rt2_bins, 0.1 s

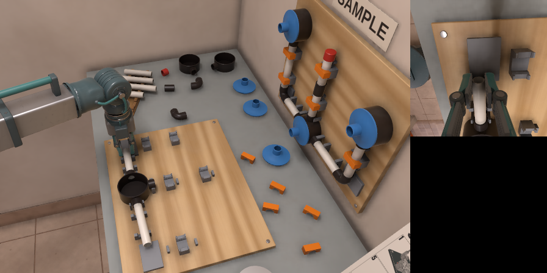R 668 266 894, 0 1 -100, 100 0 0, 18. Base. Camera 682 -455 1662, 20 66 -72, 96 -28 1

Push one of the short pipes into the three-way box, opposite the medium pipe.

0 128 130 128 128 128 128 231 128 128 128
